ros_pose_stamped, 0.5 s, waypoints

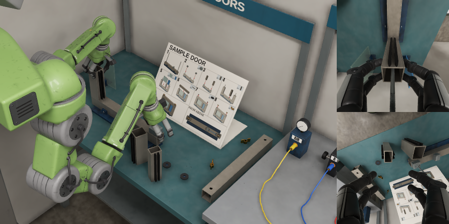R 504 -122 1009, 34 6 -94, 28 95 16, 70, tips 18 -43 147, 18 43 146, -18 43 147, -18 -43 146. L 629 366 955, -1 31 -95, -100 -1 1, 38, tips 18 27 146, 18 -28 146, -18 -28 146, -18 27 146. Base. Camera -391 -980 2121, 57 52 -64, 68 -74 1
right_pose: {position: {x: 0.5042, y: -0.1219, z: 1.0090}, orientation: {x: 0.156, y: 0.972, z: 0.056, w: 0.164}}
right_gripper: {position: 0.0698}
right_thumb: {thumb_x: 0.0184, thumb_y: -0.0429, thumb_z: 0.1467}
right_index: {index_x: 0.0184, index_y: 0.0429, index_z: 0.1464}
right_middle: {middle_x: -0.0184, middle_y: 0.0432, middle_z: 0.1466}
right_ring: {ring_x: -0.0184, ring_y: -0.0430, ring_z: 0.1464}
left_pose: {position: {x: 0.6291, y: 0.3657, z: 0.9547}, orientation: {x: -0.703, y: 0.694, z: 0.113, w: 0.107}}
left_gripper: {position: 0.0383}
left_thumb: {thumb_x: 0.0184, thumb_y: 0.0268, thumb_z: 0.1463}
left_index: {index_x: 0.0184, index_y: -0.0275, index_z: 0.1461}
left_middle: {middle_x: -0.0184, middle_y: -0.0276, middle_z: 0.1460}
left_ring: {ring_x: -0.0184, ring_y: 0.0267, ring_z: 0.1460}
base: {forward: 0.0000, left: 0.0000, turn_left: 0.000}

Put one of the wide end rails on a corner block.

right_pose: {position: {x: 0.5090, y: -0.0539, z: 0.9882}, orientation: {x: 0.159, y: 0.984, z: 0.027, w: 0.075}}
right_thumb: {thumb_x: 0.0184, thumb_y: -0.0427, thumb_z: 0.1459}
right_index: {index_x: 0.0184, index_y: 0.0432, index_z: 0.1464}
right_middle: {middle_x: -0.0184, middle_y: 0.0432, middle_z: 0.1460}
right_ring: {ring_x: -0.0184, ring_y: -0.0430, ring_z: 0.1465}
left_pose: {position: {x: 0.6294, y: 0.3633, z: 0.9625}, orientation: {x: -0.703, y: 0.693, z: 0.113, w: 0.110}}
left_gripper: {position: 0.0416}
left_thumb: {thumb_x: 0.0184, thumb_y: 0.0291, thumb_z: 0.1464}
left_index: {index_x: 0.0184, index_y: -0.0287, index_z: 0.1462}
left_middle: {middle_x: -0.0184, middle_y: -0.0289, middle_z: 0.1461}
left_ring: {ring_x: -0.0184, ring_y: 0.0290, ring_z: 0.1462}
base: {forward: 0.0002, left: 0.0000, turn_left: 0.000}
